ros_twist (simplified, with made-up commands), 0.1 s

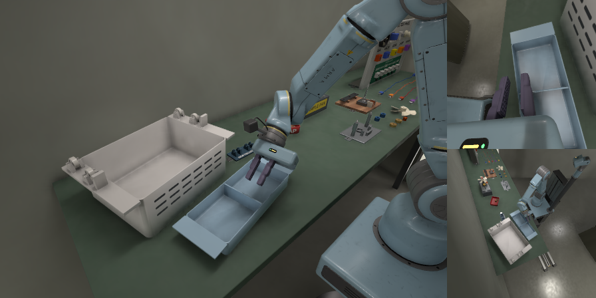R 362 282 1016, -15 77 -63, 98 20 0, 20. Base. Camera 64 621 1387, 64 -54 -55, -64 -77 0

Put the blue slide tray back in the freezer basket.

twist: {linear: {x: -0.030, y: 0.008, z: -0.088}, angular: {x: 0.08, y: 0.04, z: -0.02}}
gripper: {position: 0.020}
cmd_vel: {linear: {x: 0.000, y: 0.000}, angular: {z: 0.00}}
